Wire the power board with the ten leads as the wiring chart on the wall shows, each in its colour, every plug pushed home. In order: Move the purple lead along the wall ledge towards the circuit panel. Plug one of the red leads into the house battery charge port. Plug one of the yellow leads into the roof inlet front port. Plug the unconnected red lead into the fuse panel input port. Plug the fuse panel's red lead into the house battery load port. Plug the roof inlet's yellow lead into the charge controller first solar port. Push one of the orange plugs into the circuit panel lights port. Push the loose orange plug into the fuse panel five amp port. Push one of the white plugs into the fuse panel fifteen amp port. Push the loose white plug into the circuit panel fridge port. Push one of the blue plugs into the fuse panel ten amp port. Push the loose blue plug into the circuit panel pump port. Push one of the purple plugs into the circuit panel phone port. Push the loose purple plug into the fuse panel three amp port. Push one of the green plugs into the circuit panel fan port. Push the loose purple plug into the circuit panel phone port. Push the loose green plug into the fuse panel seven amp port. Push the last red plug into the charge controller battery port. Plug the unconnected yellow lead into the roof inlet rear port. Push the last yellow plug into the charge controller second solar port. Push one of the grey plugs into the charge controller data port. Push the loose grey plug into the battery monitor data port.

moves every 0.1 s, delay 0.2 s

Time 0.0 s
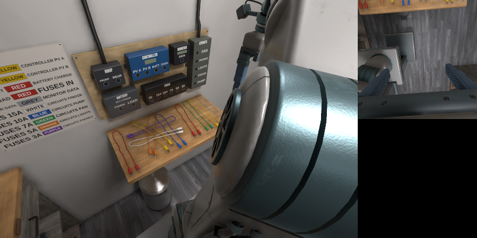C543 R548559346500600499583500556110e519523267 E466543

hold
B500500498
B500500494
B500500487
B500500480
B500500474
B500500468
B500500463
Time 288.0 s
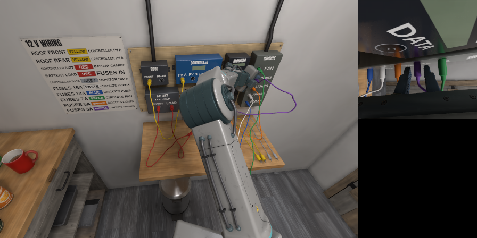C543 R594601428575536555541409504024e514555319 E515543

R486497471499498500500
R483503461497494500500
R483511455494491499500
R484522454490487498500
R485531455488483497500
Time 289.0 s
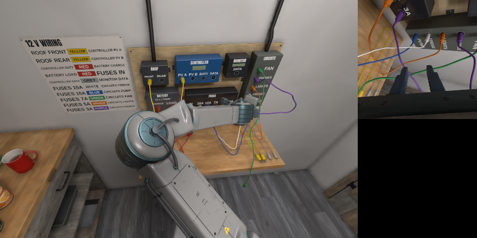C543 R582619391552549570524413543035e482563302 E515543

R509542469488476491500
R512542470488476489500e518532538
R513542469489476488500e524534541
R513544468490475487500e530538543
R512545467491474486500e536543542
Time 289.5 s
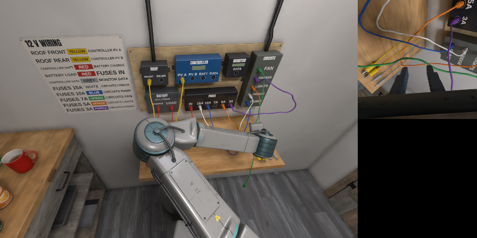C543 R586641374530559575485425564035e482582317 E515543

R510545467492475486500e538547537
R508543468494476485500e539551531
R506542471496476485500e537555526
R504542474497476485500e538547521
R503542478498476485500
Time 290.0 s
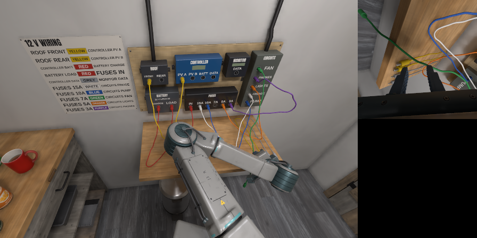C543 R591664357512564576439445556035e500605337 E515543

R502541483500476484500e542516514
R501541486502476484500e544507513
R501539488503477485500e542517508
R500539488503477486500e536527505
R499538490504478486500e534526502
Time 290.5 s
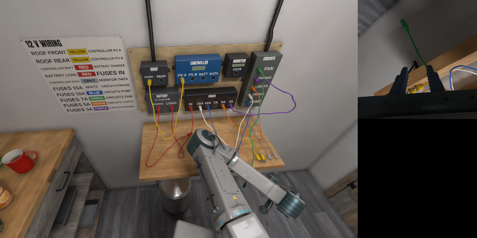C543 R592687347496563578408468522035e520623346 E515543

R501537491505479487500e541515502
R500536493506479488500e546506502
R500533494507480489500e548505499
R500530494507482490500e542507497
R500522495505486492500e529508496
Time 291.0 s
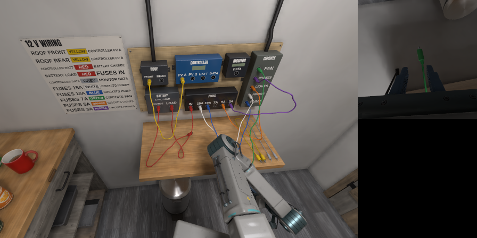C543 R592706342480558579402491481035e542632348 E515543

R500514497503491495500e517506497
R500507499502496498500e508503499
Re503502499
hold
hold
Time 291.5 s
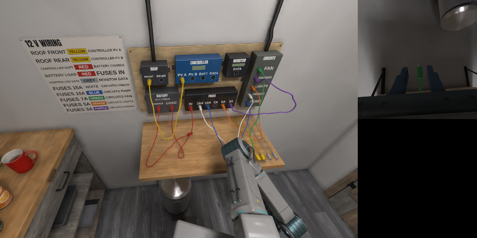C543 R592715341471554579407503464035e556636346 E515543

R497500505499500500500
R493500511498500500500
R490500517498500500500
R490500518498501501500
R492500516
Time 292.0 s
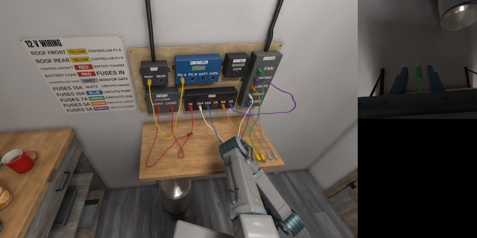C543 R590715344471555578407502463035e554634347 E515543

R495500513
R497500508
R499500504500500500464
hold
hold
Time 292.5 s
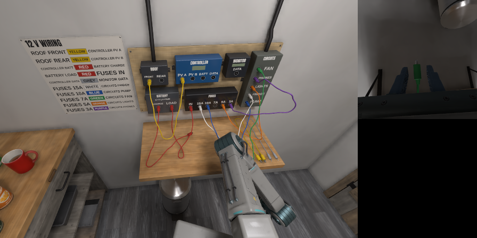C543 R587715351471556577407501464030e548629348 E515543

hold
R500499500
R500496498
R500491496499502500500
R499484494497507499500
R497479494494514498500
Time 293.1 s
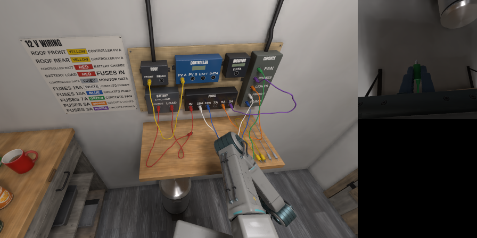C543 R587714350471556577407501464012e548629348 E515543

R494475495490522498500
R492473496487528499500
R491473496486531500500
R491474495485532501500
R491475496485532503500
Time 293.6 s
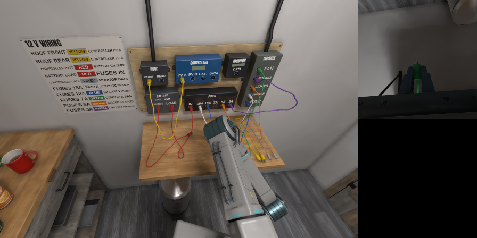C543 R584702347500569572400500500012e535608348 E515543

R491475497486531504500
R491474496487531506500
R490473496487532508500e503426451
R490473497488533509500e523432452
R490473498489533510500
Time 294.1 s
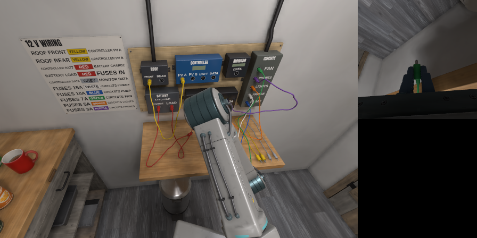C543 R579688345528585544416499555012e516568330 E515543

R490472501490533512500
R490471507492533513500
R490471514494533514500
R488472520496533515500
R487472527498532516500e525494491
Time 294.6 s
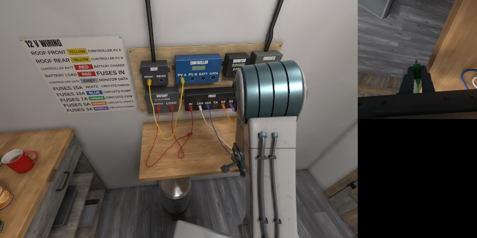C543 R573674346525596510463500593012e535540308 E515543

R487472533499532516500
R487472537501532515500
R487473538503533515500
R487473538505533515500
R487472539507532514500
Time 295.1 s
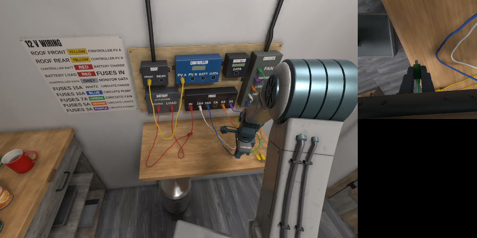C543 R566659361500600500523500597012e548536303 E515543

R488472539508532513500
R488472538510532512500
R488473538511532510500
R488473538512532508500
R488473538513531507500
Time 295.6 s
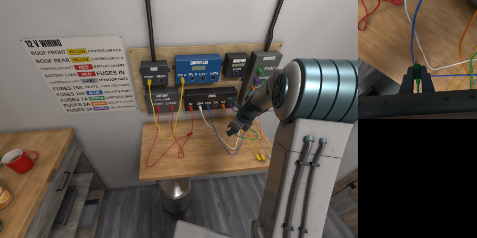C543 R559644382482596521574500567012e550535302 E515543

R489475538513529506500
R490482540511525504500
R491490542509521502500
R492503540506513501500
R495514535503506500500e489519527
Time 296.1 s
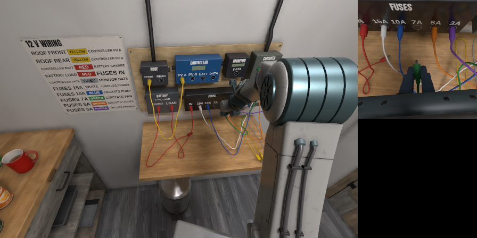C543 R553632403490587548598500520012e544534301 E515543

R498520526502502500500e494519525
R498519518e499515520
R499513510
R500508505500500500500
hold
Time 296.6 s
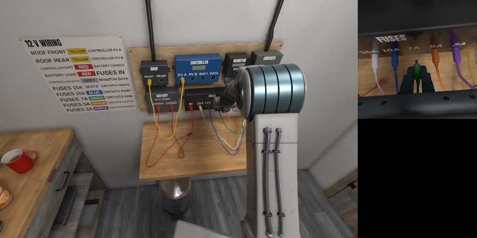C543 R551640418494585553599500511012e539543313 E515543

R500501500
hold
hold
R498500502
R497501505
R497501507
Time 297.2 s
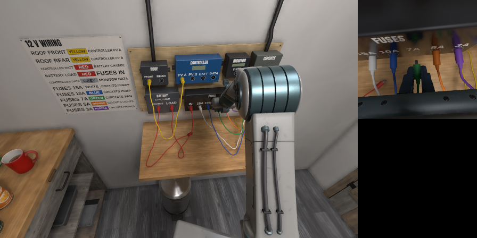C543 R551641418494585553599500511012e539544315 E515543

R498501508
R499500506
R499499506
R500499507
R499500508501500500500
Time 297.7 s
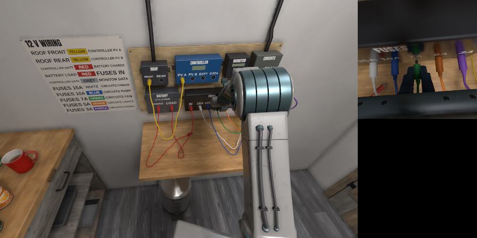C543 R550642422494585553599500511012e538546317 E515543

R499500508
R499500509502500500500
R499500509
R499500510503500500500
hold
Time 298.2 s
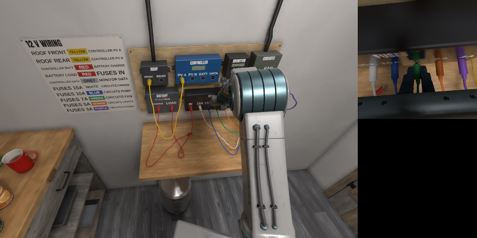C543 R549642425494585553599500511012e538548319 E515543

hold
R500499503500500500500
R500499500499500500510
R500499500499500500507
hold
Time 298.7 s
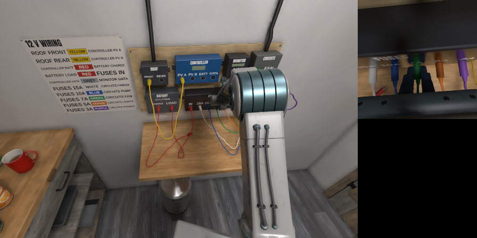C543 R549642425494585553599500511012e538548319 E515543

hold
hold
hold
R501500499
R501500496
R501500494
